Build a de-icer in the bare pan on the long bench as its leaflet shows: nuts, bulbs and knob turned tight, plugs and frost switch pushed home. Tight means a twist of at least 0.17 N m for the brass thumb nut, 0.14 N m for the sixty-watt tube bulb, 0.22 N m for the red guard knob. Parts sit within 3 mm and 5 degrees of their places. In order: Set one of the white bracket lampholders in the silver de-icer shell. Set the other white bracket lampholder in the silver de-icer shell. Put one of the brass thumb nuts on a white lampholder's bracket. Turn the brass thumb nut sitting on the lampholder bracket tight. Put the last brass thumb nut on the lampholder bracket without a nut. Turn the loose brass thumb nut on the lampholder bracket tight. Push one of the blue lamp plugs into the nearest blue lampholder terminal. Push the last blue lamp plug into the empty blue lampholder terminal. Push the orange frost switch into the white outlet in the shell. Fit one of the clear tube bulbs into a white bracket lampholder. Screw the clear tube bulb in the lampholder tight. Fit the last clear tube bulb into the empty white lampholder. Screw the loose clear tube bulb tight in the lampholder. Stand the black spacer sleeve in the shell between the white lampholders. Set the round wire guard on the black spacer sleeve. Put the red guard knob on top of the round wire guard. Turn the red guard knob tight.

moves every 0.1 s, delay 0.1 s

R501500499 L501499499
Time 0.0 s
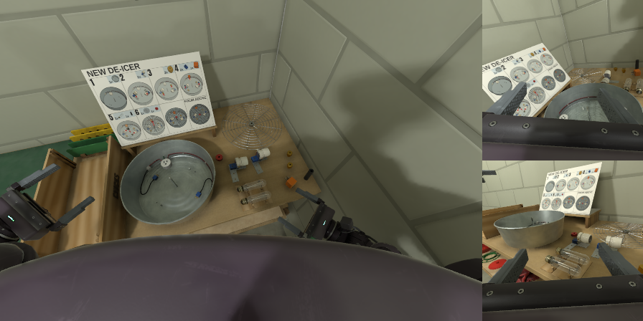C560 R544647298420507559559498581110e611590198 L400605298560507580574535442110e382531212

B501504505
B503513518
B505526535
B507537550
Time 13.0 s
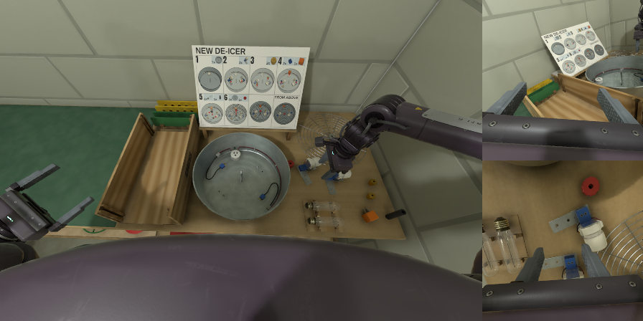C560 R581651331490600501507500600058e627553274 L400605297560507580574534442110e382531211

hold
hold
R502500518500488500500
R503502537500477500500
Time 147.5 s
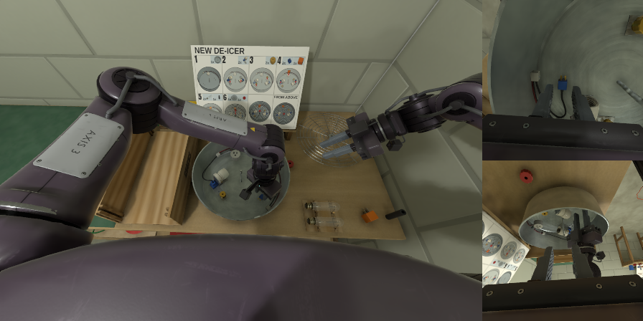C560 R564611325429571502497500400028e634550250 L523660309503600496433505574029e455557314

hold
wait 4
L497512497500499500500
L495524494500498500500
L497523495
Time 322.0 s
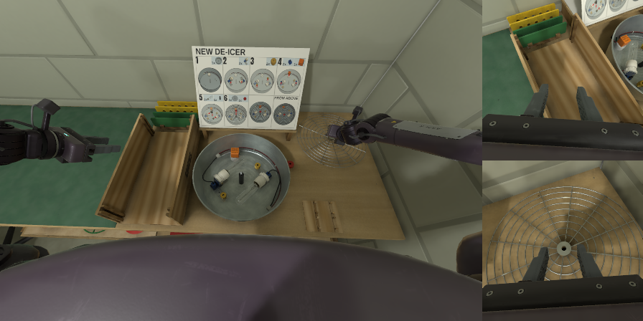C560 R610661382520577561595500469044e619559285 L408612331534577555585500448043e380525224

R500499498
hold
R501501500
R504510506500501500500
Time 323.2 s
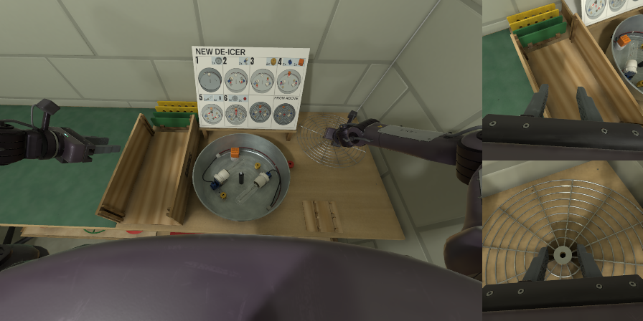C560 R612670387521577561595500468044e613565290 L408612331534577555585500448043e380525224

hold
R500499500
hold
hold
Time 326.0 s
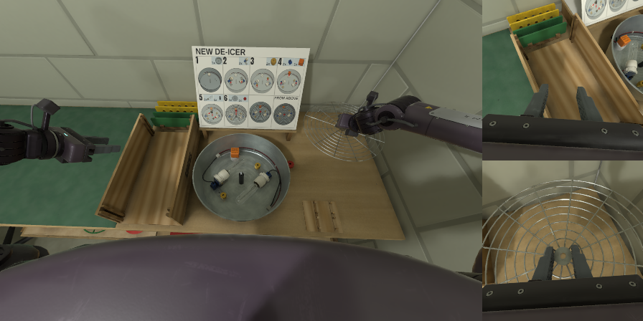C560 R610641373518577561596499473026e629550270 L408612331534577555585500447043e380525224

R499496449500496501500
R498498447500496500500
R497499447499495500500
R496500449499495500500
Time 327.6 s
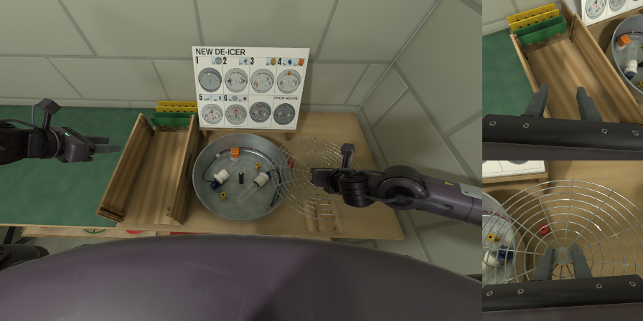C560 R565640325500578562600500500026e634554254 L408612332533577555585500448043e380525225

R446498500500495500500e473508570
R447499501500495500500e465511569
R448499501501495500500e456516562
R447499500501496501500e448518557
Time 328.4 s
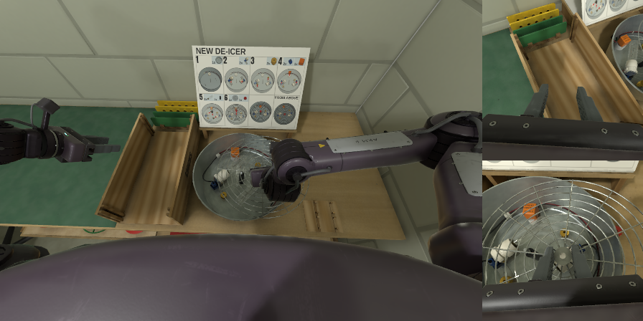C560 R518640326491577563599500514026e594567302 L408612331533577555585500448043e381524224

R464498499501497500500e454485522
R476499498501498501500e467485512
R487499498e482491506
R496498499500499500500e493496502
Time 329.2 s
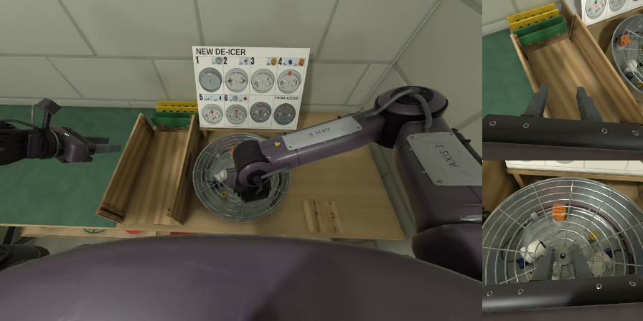C560 R505640326488577563598500518026e579561309 L408612331534577555585500448043e381524224

R499513509
R500509506
R501502501
hold
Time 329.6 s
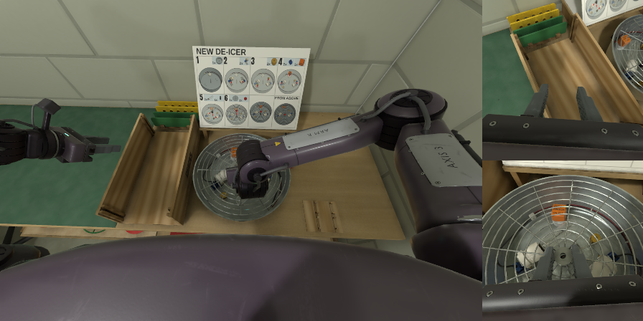C560 R505644329488577563598500518026e580562309 L408613331534577555585500448043e381524224

hold
hold
hold
R501501499
R501503499
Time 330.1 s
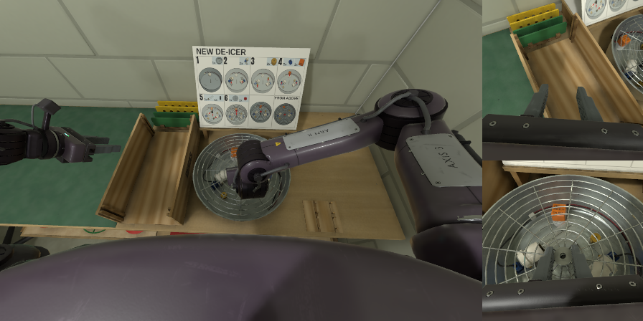C560 R505644329488577563598500518026e580562309 L408612331534577555585500448043e381524224

R501503498
R501503498
hold
hold
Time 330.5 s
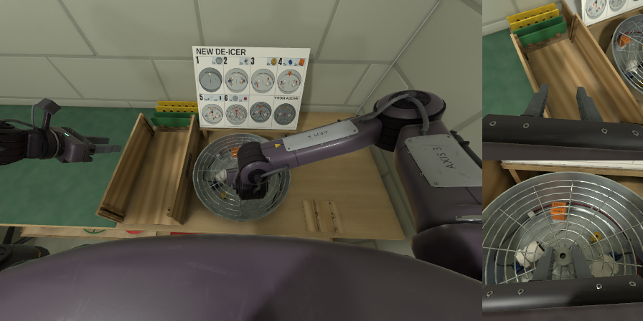C560 R505646329488577563598500518026e580563309 L408612331534577555585500448043e381524224

hold
R501503499
R501507499
R501508499
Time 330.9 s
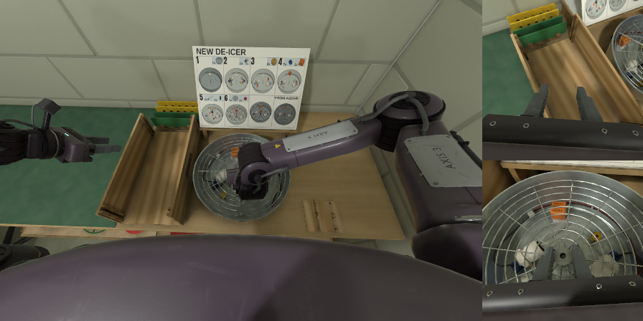C560 R505647329488577563598500518026e580564308 L408612331534577555585500448043e381524224

R501507498
R501506498
R501504499
R501502499
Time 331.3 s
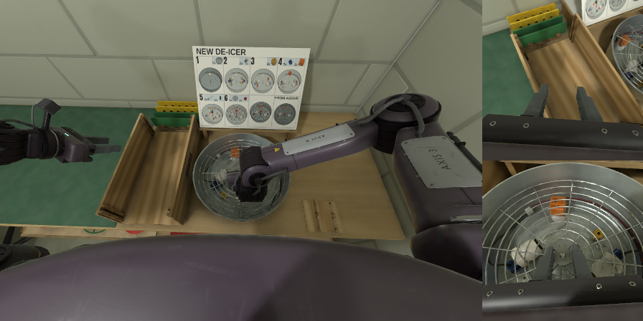C560 R505651329488577563598500518026e580564308 L408613331534577555585500448043e381524224

hold
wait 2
R501501499500500500516
hold
hold
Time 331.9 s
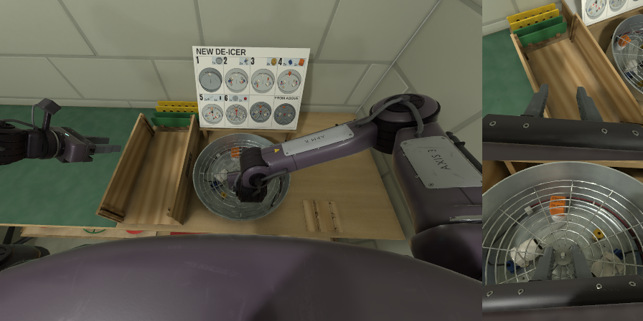C560 R505651329488577563598500518026e579565309 L408613331534577555585500448043e381524225

hold
hold
hold
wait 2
R504482500498497497500
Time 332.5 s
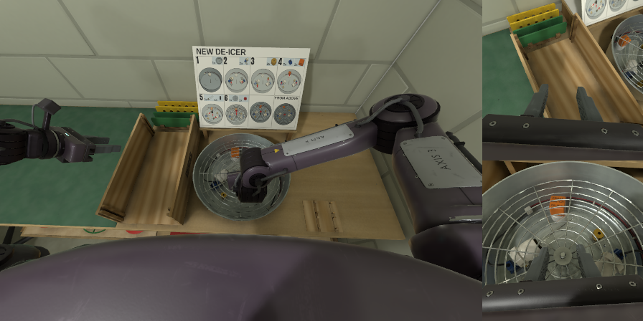C560 R505651329488577563598500518042e579565309 L408613331534577555585500448043e381524225

R510467502497493494500
R523472507494487489500
R535485511491481484503
R543493514490476483500
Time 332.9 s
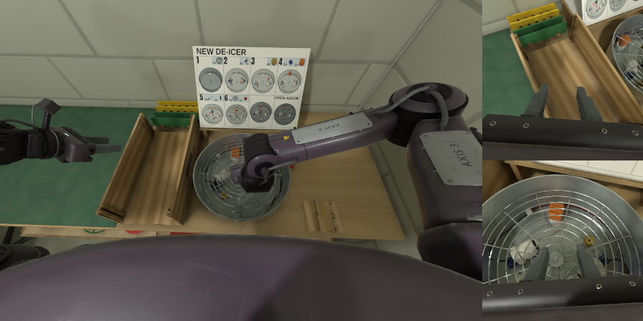C560 R512641332490582556594489533042e590553307 L408613331534577555585500447043e381524224

R547498515489473483504
R548500515488471484500
R548501516487470485506e525482483
R548501516487469486500e518483486
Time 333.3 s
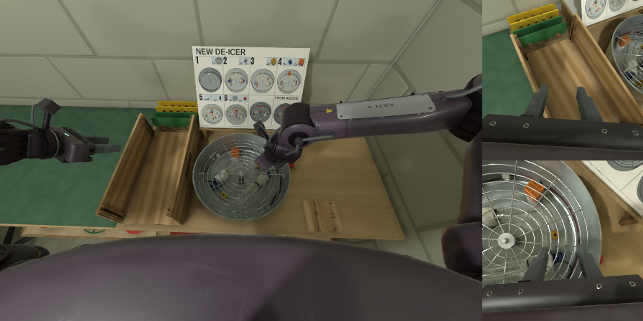C560 R532641339493593537567477571048e605544298 L408612331534577555585500448043e380524224

R547501515488469488500e510487491
R543504513488471491500e503490496
R537508511489473493500e496495502
R529514508490477494500e494501505
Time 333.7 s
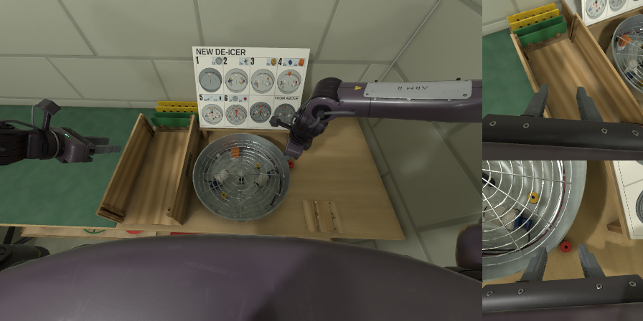C560 R551642346496599516524485596048e608540296 L408613331534577555585500448043e380524224

R522519505492481496500e489506509
R513524502494485498500
R506528500495489498500
R503526498497492498500
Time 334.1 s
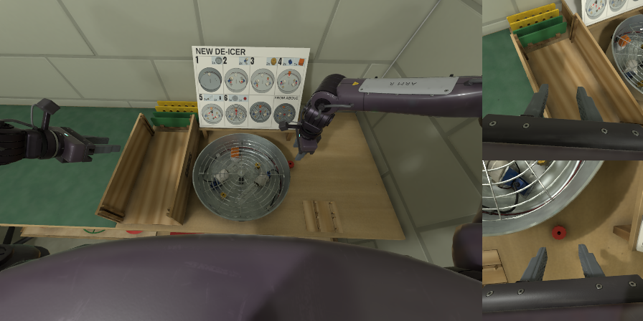C560 R559652348499600504497496600048e602544299 L408612331534577555585500448043e380524224

R501521498498494500500
R501515498498496500500
R501509498499497500500
hold
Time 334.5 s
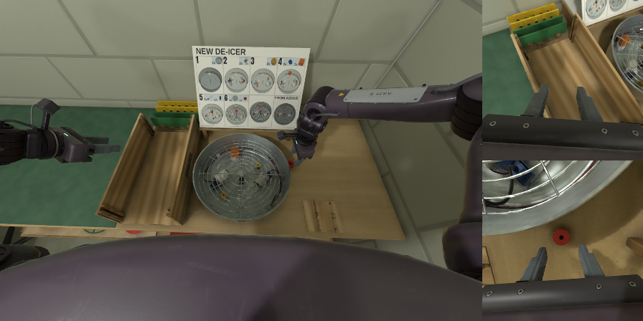C560 R560660348500600500488500599048e599547302 L408612331534577555585500448043e380524224

R501500499
hold
hold
R497513498
R493526498
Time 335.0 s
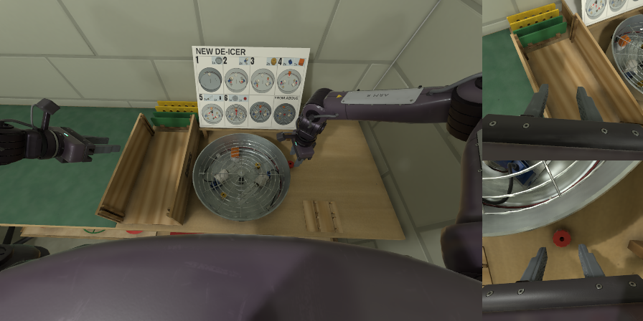C560 R559661348500600500488500599048e599549302 L408612331534577555585500448043e380524224

R495526498
R499518499
R501509498
hold
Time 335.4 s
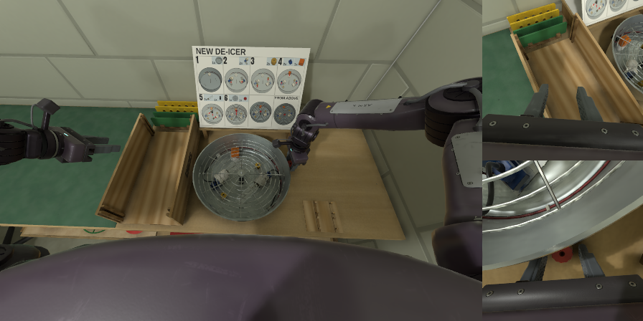C560 R557672347500600499487501599048e596554303 L408612331534577555585500448043e381524224

hold
hold
R501500499500500500460
R501500500500500500460
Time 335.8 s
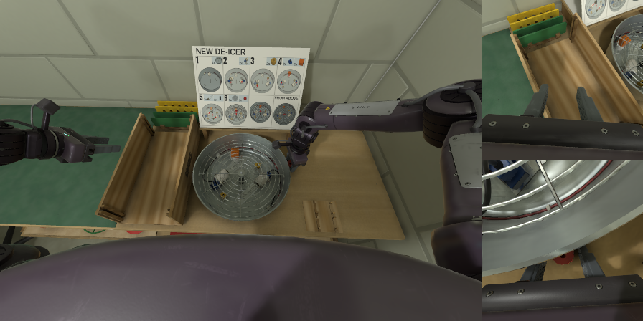C560 R557672347500600500488500599048e596554304 L408612331534577555585500448043e380524224

R501500499500500500460
hold
hold
R501499499500500500467
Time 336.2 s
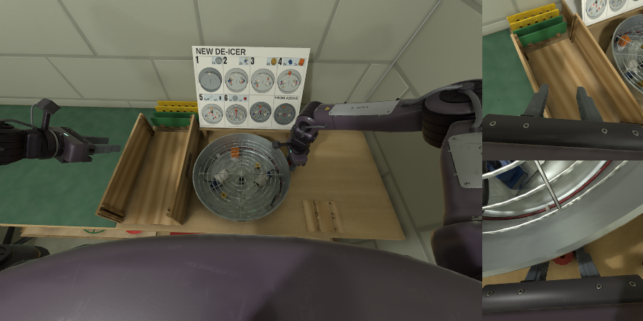C560 R558672347500600500488500599033e596554304 L408612331534577555585500448043e380524224

hold
hold
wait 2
R501476499501499500500
R501453499501498500500
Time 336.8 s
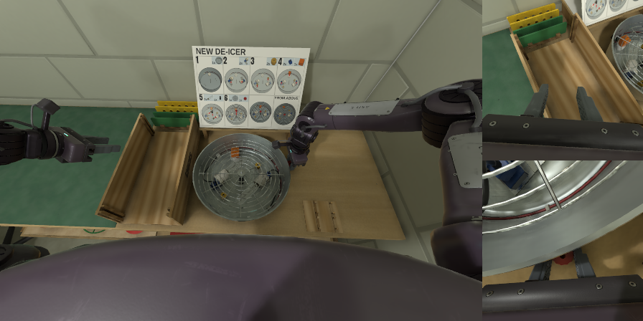C560 R558668347500600500487500599032e597552303 L408612331534577554585500448043e380524224

R500445498500497500500
R497449497499496500500
R489458495499493500500
R478469492500490500500
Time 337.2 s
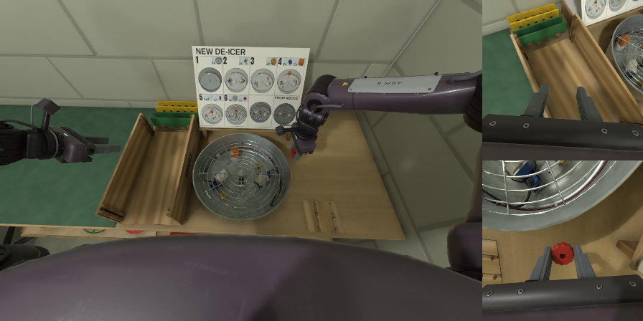C560 R555646347500600500480500598032e601539300 L408612331534577555585500448043e380524224

R466483488500485500500
R456493485499481500500e473492513
R452497483500480500500
R450499482500479500500
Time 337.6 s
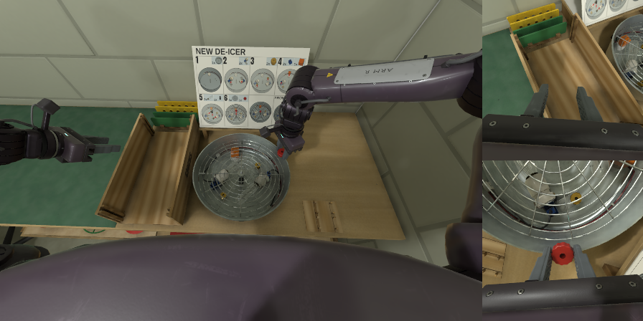C560 R537641340500600500454500589032e591535304 L408612331534577555585500448043e380524224

R451500482500479500500
R452500483500480501500
R458500485500482501500
R466500487500485500500
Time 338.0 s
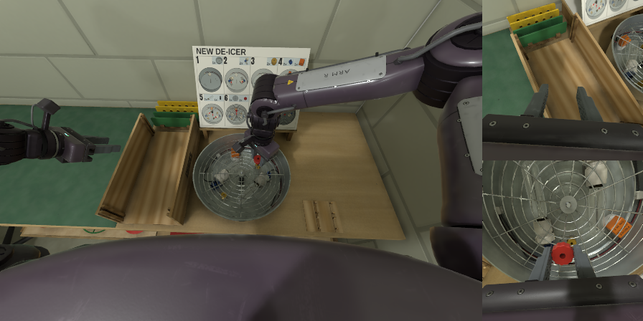C560 R516642333500600500429500571032e576535309 L408612331534577555585500448043e381524224

R477499491500490500500
R487499494500494501500
R495499497500497501500
hold
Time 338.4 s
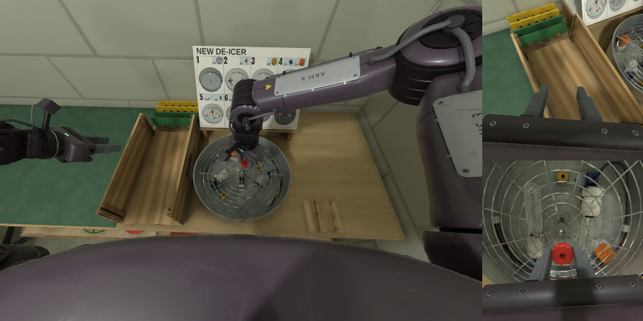C560 R508642331500600500422500562032e570535310 L408612331534577555585500448043e381524224

hold
hold
R497503494
R493507489
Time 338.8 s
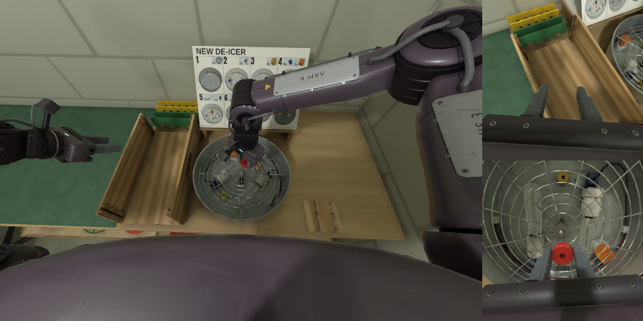C560 R508642330500600500422500563032e570536310 L408612331534577555585500448043e381524224

R493509489
R496508492
R499505495
hold
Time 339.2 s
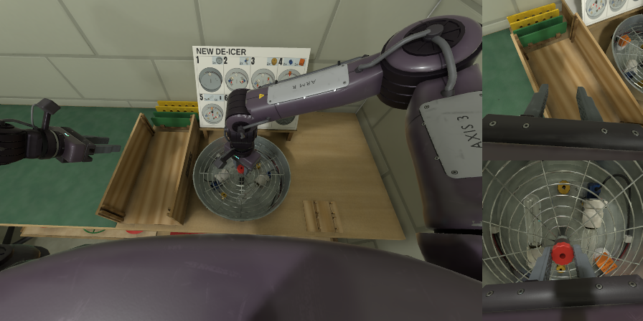C560 R505646327500600500422500563032e568538311 L408612331534577555585500448043e381524224

hold
hold
R501503499
R501506499
R501505499
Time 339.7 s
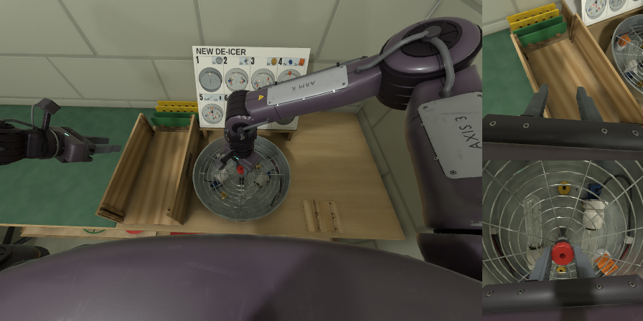C560 R505647327500600500422500563032e567539311 L408612331534577555585500448043e381524224

R501501499501500500500
hold
hold
R501501499
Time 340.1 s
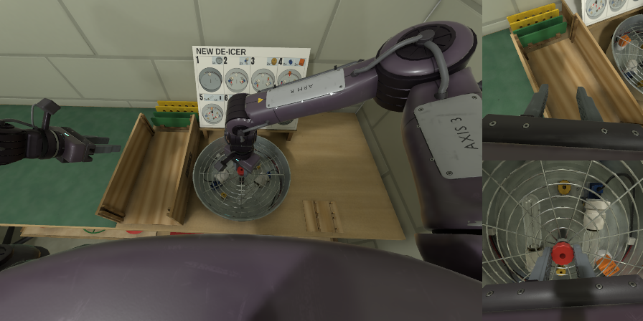C560 R505648327500600500422500563032e567539311 L408612331534577555585500448043e381524224

R501502499500500500505
R501502499
R500500499500504500500
R500500499500522500500
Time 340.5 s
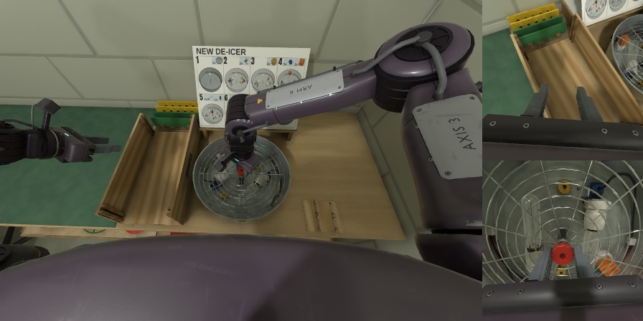C560 R505649327500600500423500563032e567540311 L408612331534577555585500448043e381524224

R500500499500542501500
R500500499500551501500
R501500499500553500500
R501500499500553500500
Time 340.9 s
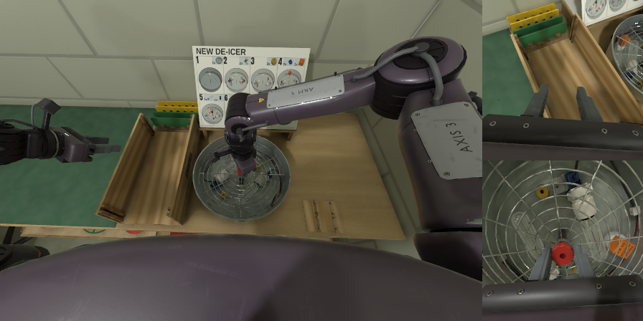C560 R505649327500600500475500597032e570546311 L408612331534577555585500448043e381524224

R501500499500553501500
R501500499501553501500
R501500499500552500500e500512500
R501500499500552500500e496502501
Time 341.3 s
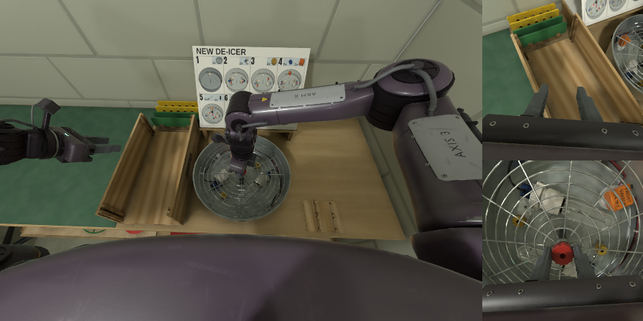C560 R505649327500600500553500585032e572553311 L408612331534577555585500448043e381524224

R500500499500552500500
R500500499500553500500e498499500
R501500499501553500500
R501500499501552500500e499499500
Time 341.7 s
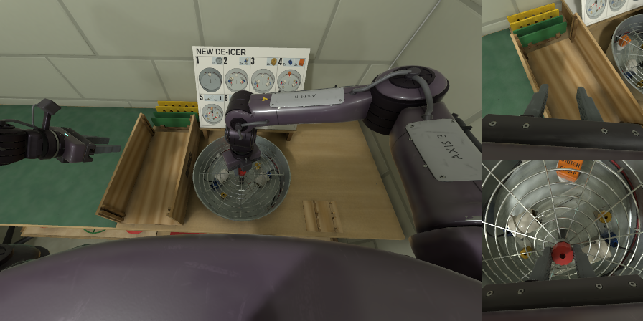C560 R505649327500600500598500520032e572553311 L408613331534577555585500448043e380524224

R501500499500552500500e499501500
R500500499500552500500e498500500
R500500499500552501500e497501501
R500500499500553500500e497497500
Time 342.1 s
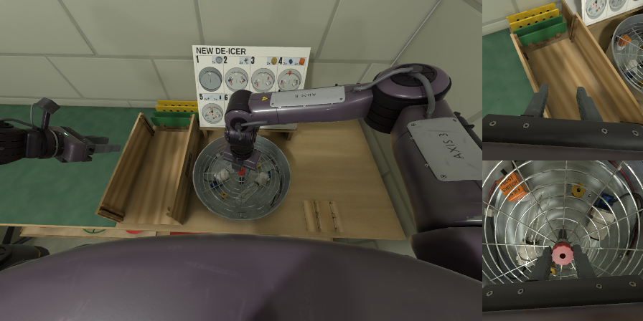C560 R505648327500600500582500443032e572552311 L408612331534577555585500448043e381524224

R500500499500553500500
R500500499501553500500e499501500
R501500499501553501500e498500501
R501500499500552501500e498498501
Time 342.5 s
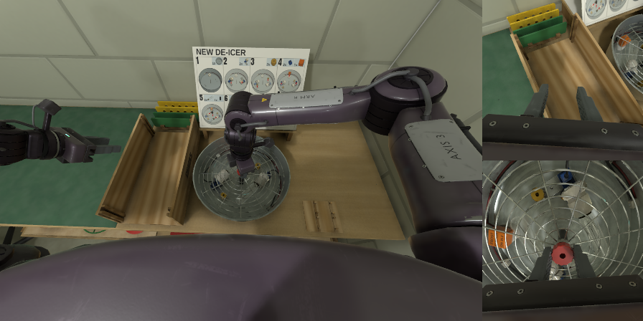C560 R505648327500600500515500401032e572552311 L408612331534577555585500448043e381524224

R500500499500552500500
R500500499501552500500e498503500
R500500499501553501500e500502500
R500500499500553501500
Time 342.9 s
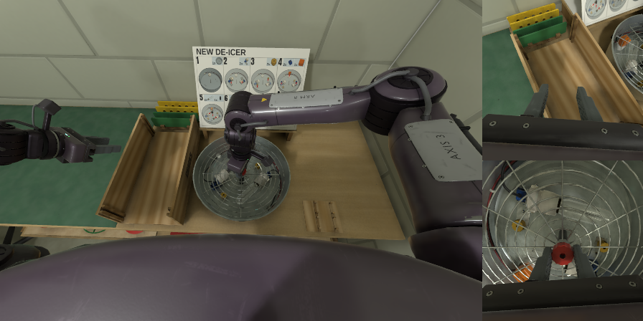C560 R505650327500600500439500421032e572554311 L408613331534577555585500448043e380525224

R501500499500552500500e502512499
R501500499500552500500
R501500499500549501500
R501500499500530500500
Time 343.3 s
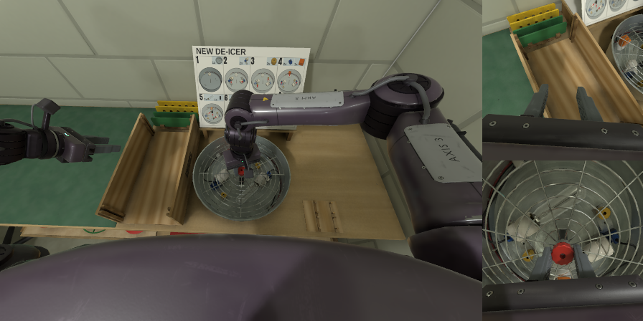C560 R505649327500600500401500489032e574559310 L408612331534577555585500448043e381524224

R501500499500510500500
hold
hold
R500500499500500500511
hold
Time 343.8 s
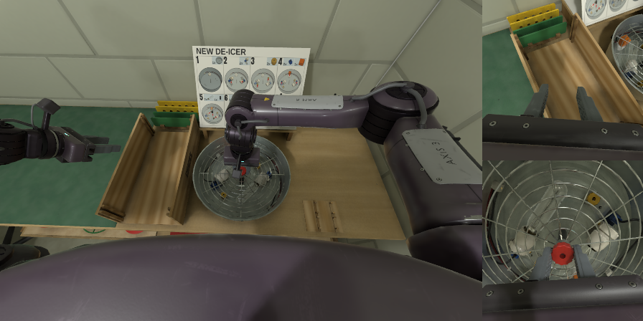C560 R505649327500600500400500506032e574560310 L408612331534577555585500448043e381524224

hold
hold
R501500499
hold
R502499498501488500500e498494501
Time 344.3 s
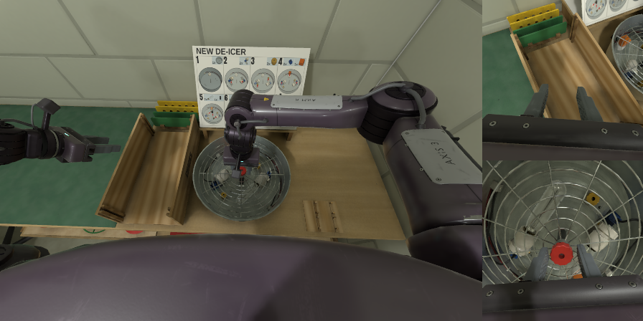C560 R505649327500600500400500506043e574560310 L408612331534577555585500448043e381524224

R502499498501466500500
R501499499500451500500
R501500499499447500500e494487502
R500499500500447500500
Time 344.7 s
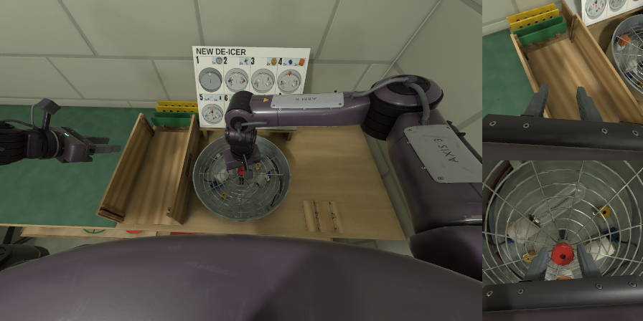C560 R505649327500600500412500453043e572555311 L408612331534577555585500448043e381524224

R500499499500447500500
R501499498500447500500e494484502
R502499499500447500500
R501499499500447500500
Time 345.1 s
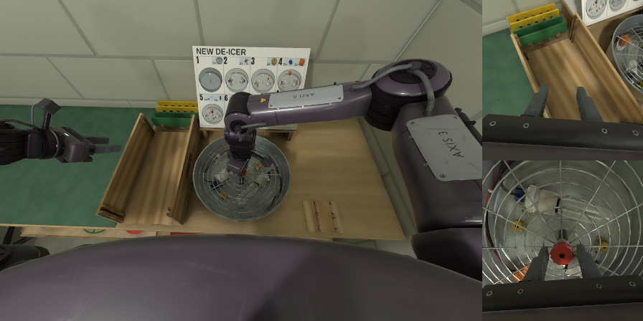C560 R505649327500600500474500403043e570548311 L408613331534577555585500448043e381524224

R501499499500447500500e491485500
R501499499500447500500
R501499499500447500500
R501499499500447500500e490485499
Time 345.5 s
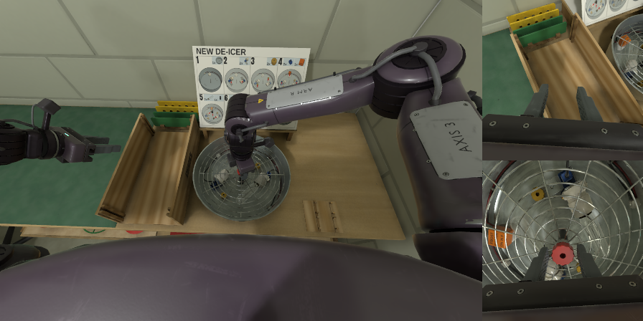C560 R505649327500600500553500415043e567541311 L408612331534577555585500448043e381524224

R501499499500447500500
R501500499500447500500e489484498
R501500499500447501500
R501499499500447501500e487483496
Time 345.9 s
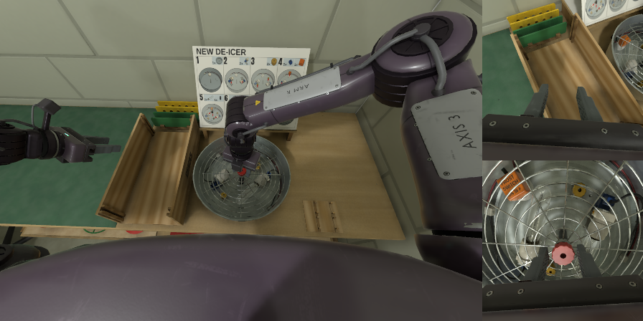C560 R505649327500600500598500482043e563534310 L408613331534577555585500448043e381524224

R501499499500447500500e489488497
R501499499500447500500e494496499
R501499499500447500500e498500500
R501499499500447500500e500503501
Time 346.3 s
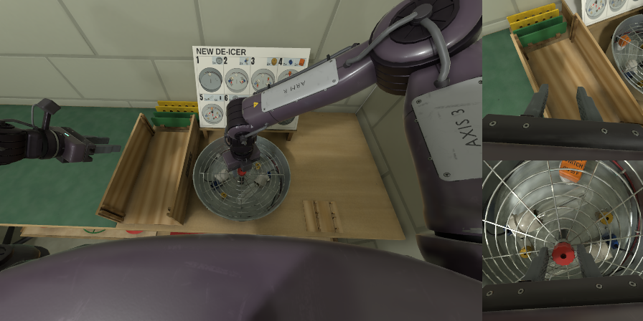C560 R505649327500600500580500559043e560531309 L408612331534577555585500448043e381524224

R501499499500447500500e501503501
R501500499500447500500e497500500
R501500499500447500500e498500500
R501499499500447500500e499500500
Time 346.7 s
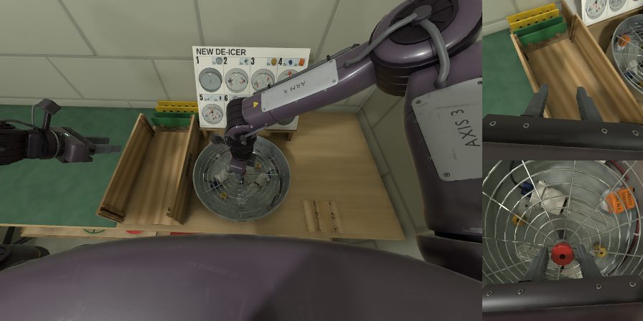C560 R505649327500600500511500599043e560531309 L408613331534577555585500448043e381524224

R501499499500447500500e498500500
R501499499500447500500e499501500
R501499499500446500500
R501500499500459500500
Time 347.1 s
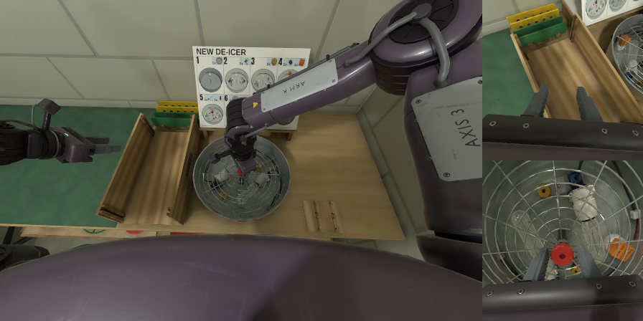C560 R505649327500600500435500576043e559529309 L408612331534577555585500448043e381524224

R501499499500481500500
hold
hold
R501500498500501501485
